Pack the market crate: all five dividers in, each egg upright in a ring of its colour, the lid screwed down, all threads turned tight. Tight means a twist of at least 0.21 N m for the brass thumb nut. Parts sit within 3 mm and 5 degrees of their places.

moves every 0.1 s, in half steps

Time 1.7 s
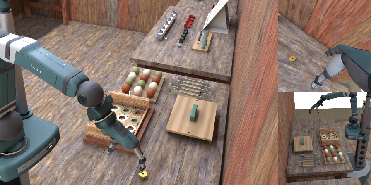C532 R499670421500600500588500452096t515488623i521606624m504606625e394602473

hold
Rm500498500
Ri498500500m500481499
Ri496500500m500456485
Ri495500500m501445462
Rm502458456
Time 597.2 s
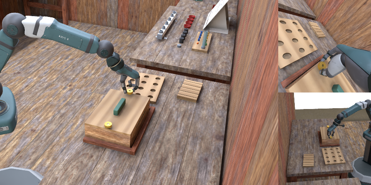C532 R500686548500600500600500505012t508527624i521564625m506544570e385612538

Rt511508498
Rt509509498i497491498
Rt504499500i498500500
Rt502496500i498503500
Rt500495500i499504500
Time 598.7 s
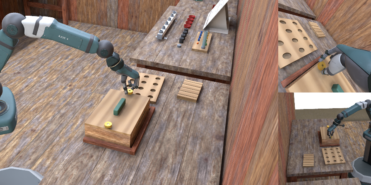C532 R499686548500600500600500505004t501532624i530558625m506544570e385612538

Rt510505499i494495498
Rt511505498i492495497
Rt512506498i492495497
Rt512506498i492494497
Rt512508498i494493497
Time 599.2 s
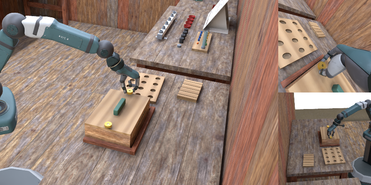C532 R500686548500600500600500505012t510527624i519564625m506544570e385612538

Rt510509498i496492498
Rt505499500i497500500
Rt503497500i498503500
Rt502495500i499504500
Rt499496500i502503500
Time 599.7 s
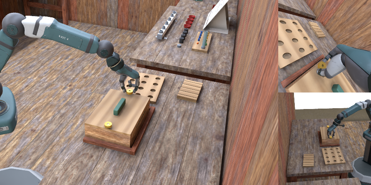C532 R499686548500600500600500505018t517523624i515568625m507544570e385612538

Rt491499500i508501500
Rt484503500i514496500
Rt483508500i516493500
Rt489509500i510492500
Rt498510500i502491499
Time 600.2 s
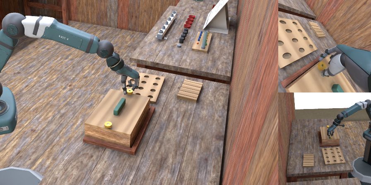C532 R499686548500600500600500505009t498529624i533562626m506544570e385612538

Rt505510499i495490498
Rt508510499i494490497
Rt508505499i495494498
R500500500t508504500i495495498
Rt509503499i494496498
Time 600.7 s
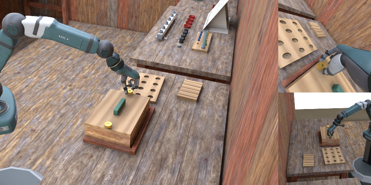C532 R499686548500600500600500505004t501532624i528559625m506544570e385612538

Rt511504499i494496498
Rt512504498i493496497
Rt512505498i493495497
Rt512507498i493493497
Ri495492498
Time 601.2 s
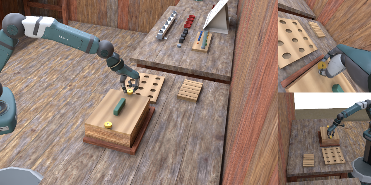C532 R500686548500600500600500505012t512527624i518564625m506544570e385612538

Rt508509498
Rt504498500i498501500
Rt503495500i498504500
Rt501495500i499504500
Rt494497500i505502500
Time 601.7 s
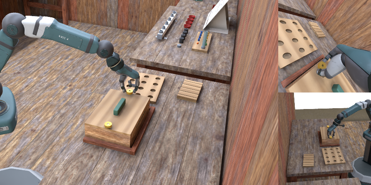C532 R499686548500600500600500505019t516523624i515569625m507544570e385612538

Rt487501500i513498500
Rt482506500i516494500
Rt487509500i513492500
Rt495509500i505492499
Rt503510499i497491498
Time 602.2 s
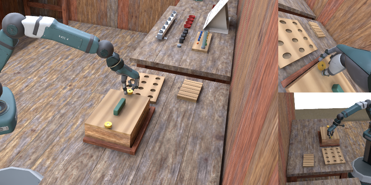C532 R499686548500600500600500505006t499531624i532560625m506544570e385612538

Rt507510499i494490497
Rt508506500
Ri496494499
Rt509504499i495495498
Rt509504499i493495498
Rt511504498i492496497
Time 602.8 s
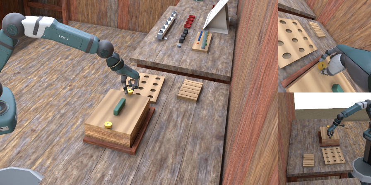C532 R499686548500600500600500505006t503531624i527560625m506544570e385612538

Rt512505498i492495497
Rt513506498i493494497
Rt512508498i494492498
hold
Rt505499500i497500500
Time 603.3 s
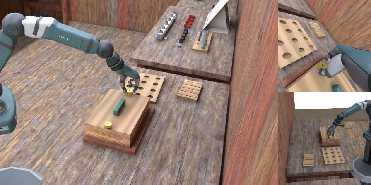C532 R500686548500600500600500505013t515527624i516566626m506544570e385612538

Rt503496500i499503500
Rt502495500i499504500
Rt496496500i502503500
Rt489499500i509500500
Rt483504500i515495500
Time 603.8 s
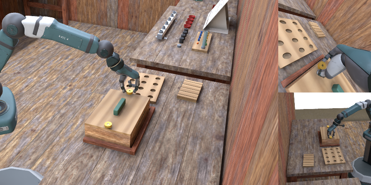C532 R499686548500600500600500505020t513522624i518569626m506544570e385612538

Rt484508499i516492499
Rt491509500i508491499
Rt500510500i500491499
Rt506510499i494490498
Rt508510499i494491498
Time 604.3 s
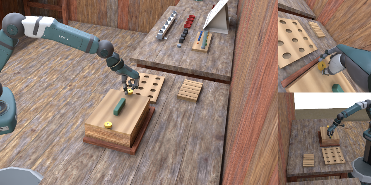C532 R499686548500600500600500505004t500533624i531559625m506544570e385612538

Rt508505500i495494498
Rt508504500i495494498
Rt509504499i494495497
Rt511504498i493495497
Rt512505498i492495497
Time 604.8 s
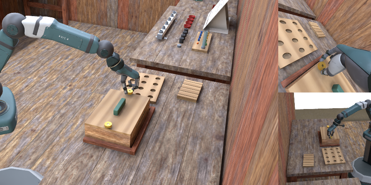C532 R499686548500600500600500505008t503530624i526562625m506544570e385612538

Rt513506498i493494497
Rt512507498i493492497
Rt510509498i495491498
Rt508509498
Rt503498500i499501500
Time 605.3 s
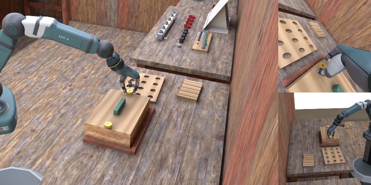C532 R499686548500600500600500505014t516526624i515566626m506544570e385612538

Rt501495500i499504500
Rt498495500i501503500
Rt492497500i507501500
Rt485502500i513497500
Rt483507500i516493500
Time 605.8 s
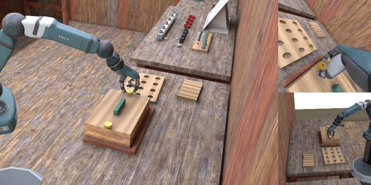C532 R499686548500600500600500505019t510522624i522568626m506544570e385612538

Rt487509499i511492499
Rt496510500i503491499
R500502500t504510499i496491498
Rt508510500i494490498
Rt509506500i496493498
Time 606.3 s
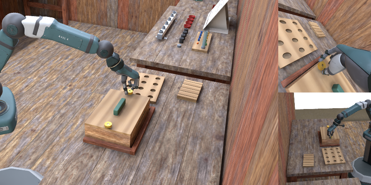C532 R499686548500600500600500505003t499533624i530558625m506544570e385612538

Rt509505500i496494498
Rt510505499i495495498
Rt511504499i493496498
R500500500t512505498i492496497
Rt512505498i492495497
